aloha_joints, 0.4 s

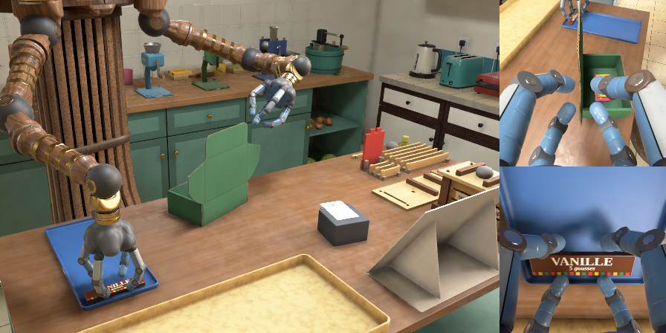R joints 46 68 -83 53 68 -81 -21, 813 -494 30, 0 0 -100, 87 49 0, 69, tips 0 -45 179, 44 0 179, 0 44 179, -44 0 179. L joints 62 67 -81 94 119 -68 71, 713 184 298, 7 -86 -50, -68 -41 61, 37, tips 0 28 179, 28 0 179, 0 -28 179, -27 0 179. Torso joints 370. Base. Camera 1764 -1063 807, -61 69 -39, 75 67 2
[1.086, 1.171, -1.418, 1.646, 2.079, -1.179, 1.240, 0.19, 0.000, 0.028, 0.179, 0.028, 0.000, 0.179, 0.000, -0.028, 0.179, -0.027, 0.000, 0.179, 0.801, 1.179, -1.456, 0.933, 1.184, -1.420, -0.372, 0.36, 0.000, -0.045, 0.179, 0.044, 0.000, 0.179, 0.000, 0.044, 0.179, -0.044, 0.000, 0.179, 0.370, 0.000, 0.000, 0.000]

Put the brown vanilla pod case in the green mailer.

[1.085, 1.171, -1.418, 1.645, 2.079, -1.179, 1.240, 0.19, 0.000, 0.028, 0.179, 0.028, 0.000, 0.178, 0.000, -0.028, 0.179, -0.027, 0.000, 0.179, 0.834, 1.167, -1.464, 0.994, 1.172, -1.433, -0.345, 0.36, 0.000, -0.045, 0.179, 0.045, 0.000, 0.179, 0.000, 0.045, 0.179, -0.044, 0.000, 0.179, 0.370, 0.000, 0.000, 0.000]
